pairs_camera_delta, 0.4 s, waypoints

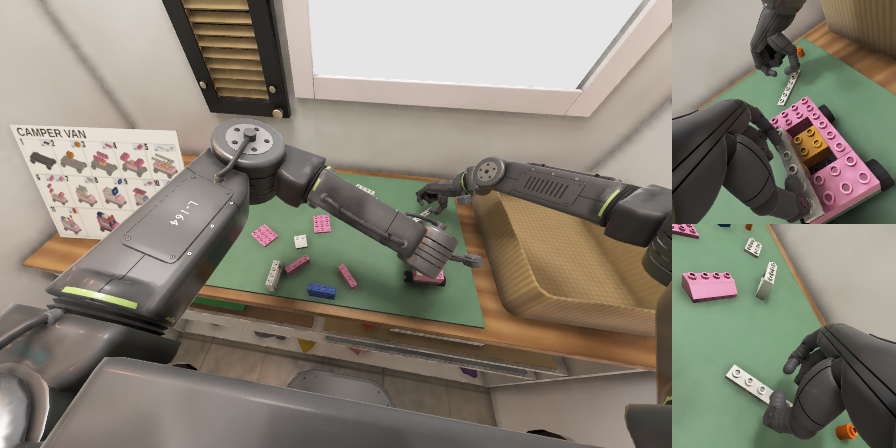R 267 -45 664, -11 68 72, -59 -63 50, 10, tips 14 24 90, 14 56 92, 5 36 63, -8 34 56, -18 32 50. L 197 74 532, 19 63 75, -13 78 -62, 23, tips 14 -15 90, 13 -63 92, 5 -37 62, -8 -33 55, -18 -32 50. Base. Head 8 51. Camera 539, 0 -62 -78

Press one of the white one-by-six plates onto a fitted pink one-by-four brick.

R: position x=+0 y=+0 z=+0 rotation rx=+0.0 ry=-0.1 rz=-0.3 thumb thumb_x=+0 thumb_y=+0 thumb_z=+0 index index_x=+0 index_y=+0 index_z=-1 middle middle_x=+0 middle_y=+0 middle_z=+0 ring ring_x=+0 ring_y=+1 ring_z=+0 little little_x=+0 little_y=+1 little_z=-1 | L: position x=+3 y=+11 z=+11 rotation rx=+0.0 ry=+0.0 rz=+0.1 grip=+1 thumb thumb_x=+0 thumb_y=+0 thumb_z=+0 index index_x=+0 index_y=+0 index_z=+0 middle middle_x=+0 middle_y=+0 middle_z=+0 ring ring_x=+0 ring_y=-1 ring_z=-1 little little_x=+0 little_y=+0 little_z=+0 | base forward=+0 left=-1 turn_left=+0.0 | head pan=-0.1 tilt=+0.0
